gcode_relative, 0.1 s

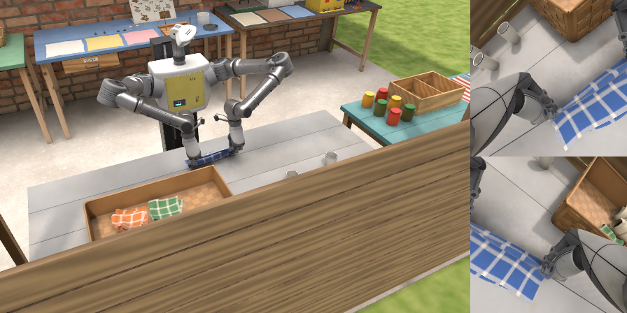R 499 -103 58, -41 0 -91, 91 0 -41, 0, tips 18 45 134, 26 54 136, 3 49 134, -11 50 131. L 498 104 57, -42 0 -91, -91 0 42, 0, tips 17 -43 135, 25 -54 136, 9 -55 137, -11 -51 131. Base. Camera 1848 -509 1188, -71 33 -62, 42 91 0

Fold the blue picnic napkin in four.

T1 G91 G1 X4.9 Y-0.1 Z-6.1 A-0.1 B0.3 C-0.2 S0.0
T2 G91 G1 X4.7 Y0.0 Z-5.9 A0.0 B0.2 C0.0 S0.0
